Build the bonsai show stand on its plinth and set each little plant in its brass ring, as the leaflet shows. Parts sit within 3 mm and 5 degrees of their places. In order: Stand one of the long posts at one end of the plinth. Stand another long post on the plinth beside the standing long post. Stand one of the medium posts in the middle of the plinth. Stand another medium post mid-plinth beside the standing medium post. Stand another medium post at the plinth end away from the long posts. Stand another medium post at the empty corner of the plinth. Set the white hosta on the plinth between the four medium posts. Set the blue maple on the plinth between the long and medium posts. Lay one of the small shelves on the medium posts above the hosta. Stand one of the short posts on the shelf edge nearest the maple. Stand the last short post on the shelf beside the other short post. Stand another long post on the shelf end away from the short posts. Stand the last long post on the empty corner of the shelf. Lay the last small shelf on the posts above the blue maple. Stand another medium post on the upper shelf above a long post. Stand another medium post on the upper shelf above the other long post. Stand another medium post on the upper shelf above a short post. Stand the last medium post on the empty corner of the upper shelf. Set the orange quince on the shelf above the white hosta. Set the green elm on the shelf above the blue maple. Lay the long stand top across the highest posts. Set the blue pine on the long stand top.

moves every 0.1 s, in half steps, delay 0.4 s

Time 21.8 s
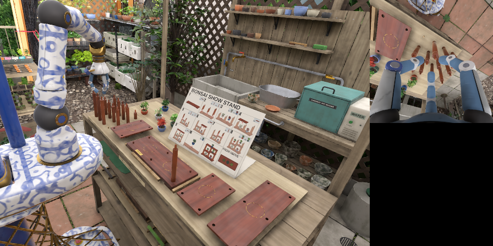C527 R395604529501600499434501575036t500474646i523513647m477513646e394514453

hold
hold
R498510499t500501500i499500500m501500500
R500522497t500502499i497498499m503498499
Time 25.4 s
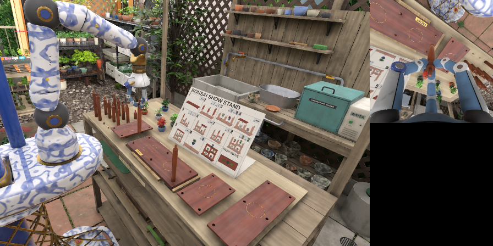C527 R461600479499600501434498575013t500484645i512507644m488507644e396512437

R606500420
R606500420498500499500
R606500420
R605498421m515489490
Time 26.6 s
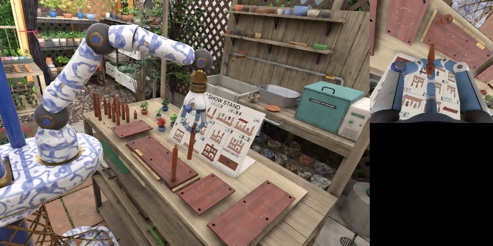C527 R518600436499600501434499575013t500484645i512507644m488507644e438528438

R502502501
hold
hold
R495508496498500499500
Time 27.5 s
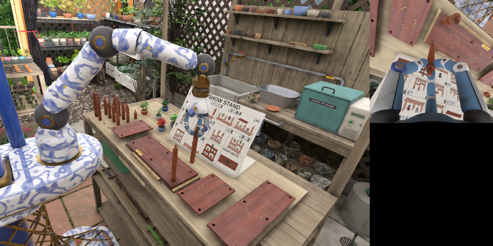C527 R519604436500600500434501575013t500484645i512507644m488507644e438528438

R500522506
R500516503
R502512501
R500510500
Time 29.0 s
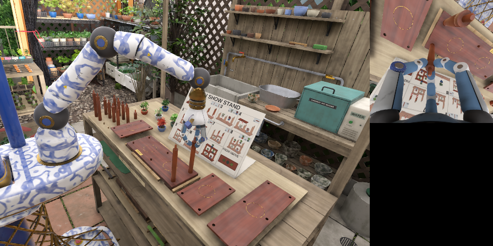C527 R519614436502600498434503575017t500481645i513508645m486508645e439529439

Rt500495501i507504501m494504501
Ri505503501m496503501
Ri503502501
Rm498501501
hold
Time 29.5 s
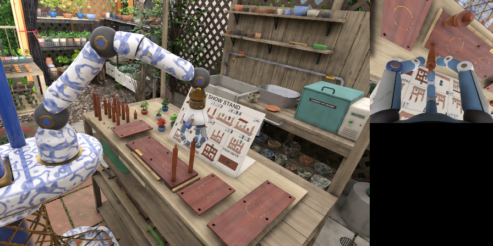C527 R519614436502600498434503575031t500475646i520511645m480511645e439529439

hold
Rt500499500
R500498500
R500490500
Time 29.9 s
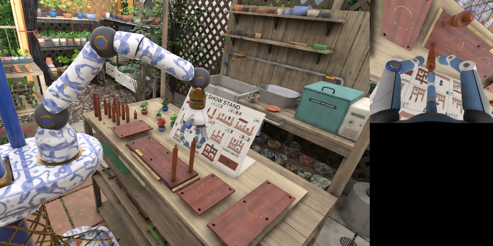C527 R519614436502600498434503575036t500474646i523513646m478513646e439529439

R498480499
R489474498
R476476498
R445482503500498500500
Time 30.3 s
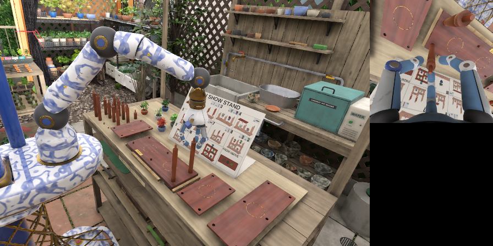C527 R519614436502600498434503575037t500473646i523513646m477513647e439529439

R413488509500496500500
R390492526
R384494542502498501500
R387496558502496501500
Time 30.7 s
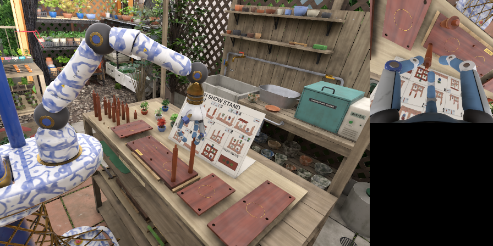C527 R515609436502600498434503575037t500473646i523513646m477513647e436527438

R392498570500496503500
R397498580500496503500
R400498585502496504500
R403500588
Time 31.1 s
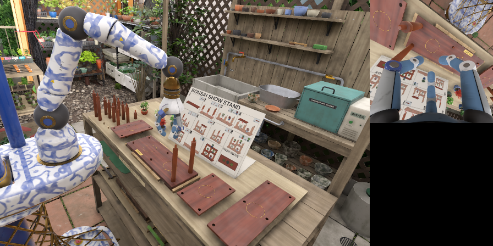C527 R490608444503600498432503573037t500473646i523513646m477513647e413515437

R403500591503498503500
R403500591503496503500
R403498591
R405500592500496503500
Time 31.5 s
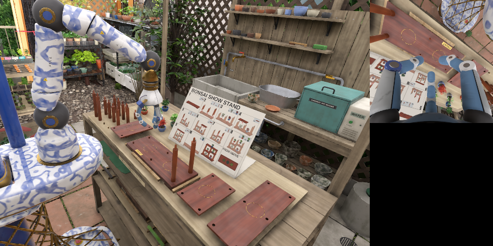C527 R468608460502600498430503571037t500473646i523513646m477513647e398512435

R405502595
R411506597503496503500
R415510601
R421516606503496503500
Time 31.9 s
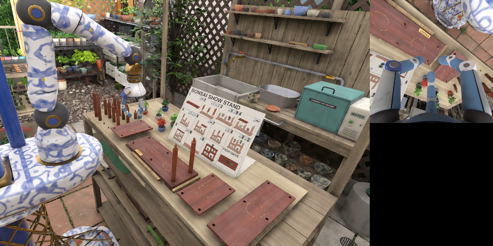C527 R448608479502600498428503570037t500473646i523513646m477513647e390511433

R426520610
R433524614503496503500
R440528615
R451528606503498503500
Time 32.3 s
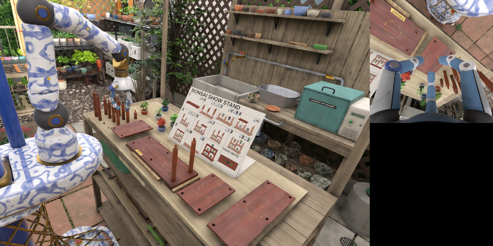C527 R430610499502600499427502568037t500473646i523513646m477513647e391511438

R461526588503498503500
R476524558
R488522532
R495518512
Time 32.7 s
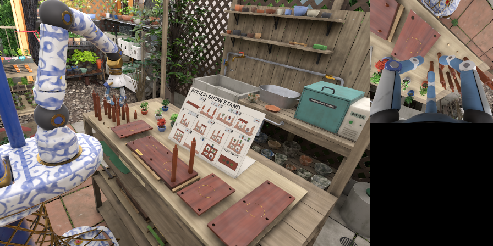C527 R419615519501600499425502566037t500473646i523513646m477513647e398513448

R499512504
R502506501
hold
hold
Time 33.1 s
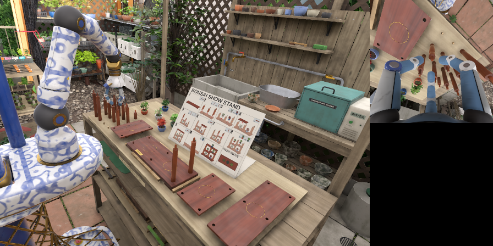C527 R414620529500600500425500566037t500473646i523513646m477513647e403517459

hold
R498510499m501500500
R498522499t500504499i495497499m506497498
R500534500t500501500i499499500m502499500
R500538500t500506500i495497500m504497500
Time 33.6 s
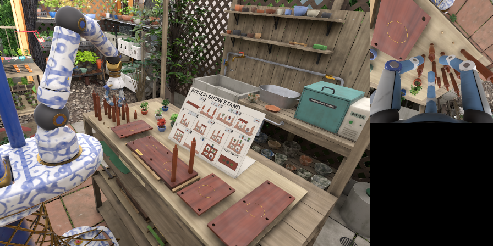C527 R414621529500600500425500566037t500473646i523513646m477513647e403518460

R500538500t500510501i492495501m507496501
R498532499t500508500i493496500m503498500
R500522500t500504498i493496497m508496497
R500512500t500501500i498499500m502499500
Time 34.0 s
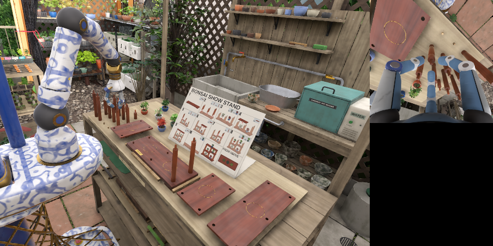C527 R414626529500600500425500566031t500475646i520512646m480511646e404519462

Rt500502500i497498499m504498499
Rt500510497i490494495m510494495
Rt500516492i481489488m518490489
Rt500516491i480489487m519489487
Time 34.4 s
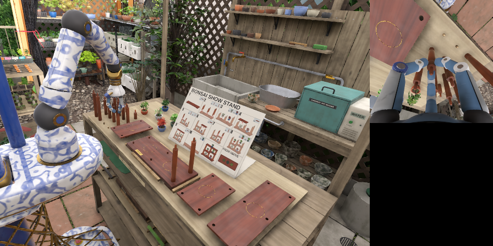C527 R414632529500600500425500566016t500483645i513507645m486508646e406520465

R500498500t500515492i482489488m518490488
R500490500i482489488
R501480498m518489488
R505472491
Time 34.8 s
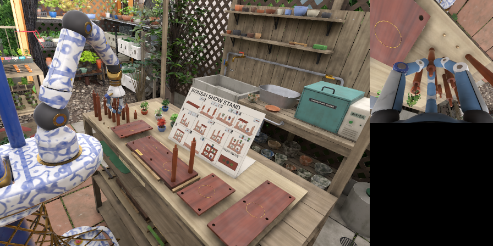C527 R414632529500600500425500566013t500486646i512507645m487507645e406520465

R514468481
R532462457
R551458435
R563456417
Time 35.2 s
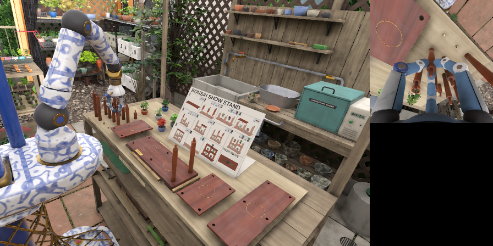C527 R415630529500600500425500566013t500486645i512507645m487507645e405519463

R571456408
R574460402
R576466399
R578476398497500500500
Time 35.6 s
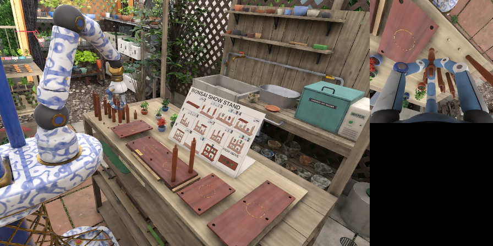C527 R422622519500600501425500566013t500486645i512507645m487507645e401515451

R578486398
R579494396
R580496395
R580498395
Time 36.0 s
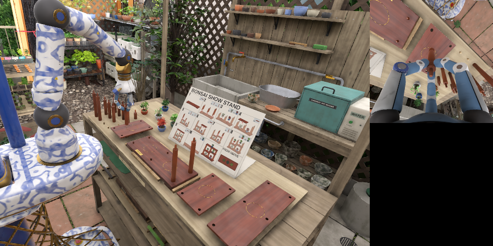C527 R438614499500600501425499566013t500486645i512507645m487507645e396512440

R579498396
R578498398
R577496402
R565496416
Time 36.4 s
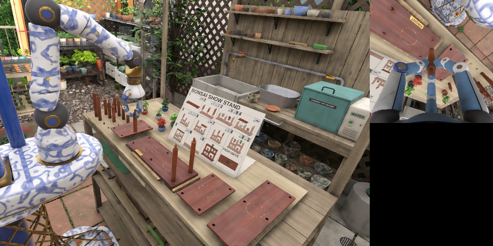C527 R452613480499600501425499566013t500486645i512507645m487507645e395512437

R551500435
R531508464
R515516489
R504516501
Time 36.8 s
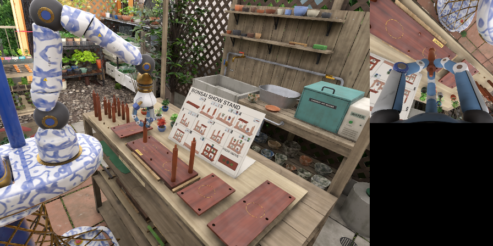C527 R470612457499600501425499566013t500486645i512507645m487507645e402512435

R500512503498500499500
R502506501
R502502501
Rt500515492i482488488m517489489
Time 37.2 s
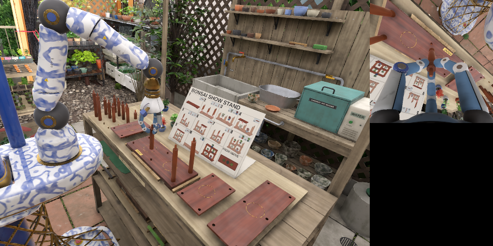C527 R475614451500600501425499566013t500486645i512507645m487507645e405513436

hold
R498500499
R498508493
R496516489498500499500
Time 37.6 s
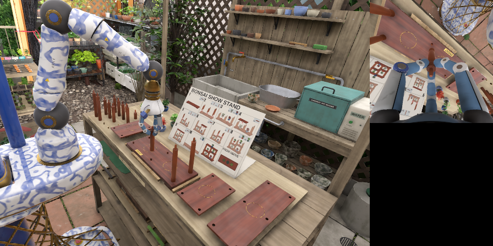C527 R475615451500600500425500566013t500486645i512507645m487507645e406513436

R498530487
R498538490
R500538497
R499530504
R500522506
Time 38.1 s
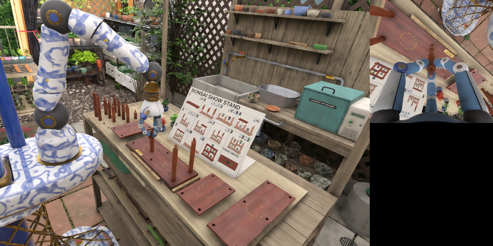C527 R475617450501600500425501566013t500486645i512507645m487507645e407513436

R500518506
R500514503
R500508500
hold
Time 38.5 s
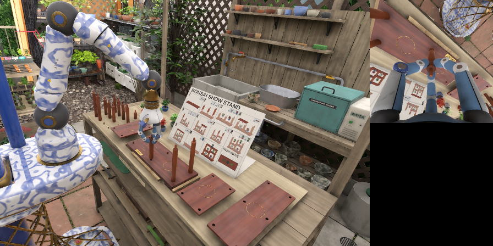C527 R475625450501600500425501566013t500486645i512507645m487507645e410514437

hold
R500504500
hold
R500502500t500512494i487490492m513492492
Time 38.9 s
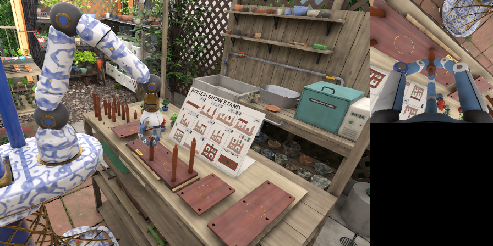C527 R475627450501600500425501566012t500486645i512507645m487507645e412515437

R500500500t500504498i495497498m505497498
R500498500t500499500i501500500m499500500
Rt500499500i501501500m499501500
Rt500499500i501501500m499501500
Rt500498500i502501500m498501500
Rt500494500i505503500m495503500
Rt500491500i508505500m492504500
Ri507504501m494504501
hold
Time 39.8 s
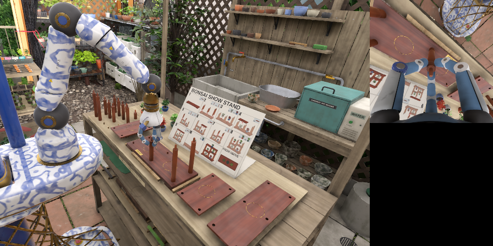C527 R475627450501600500425501566017t500484646i514508646m485508646e411515437

Rt500498501m498501501
R500498500
R500490500
R502480501
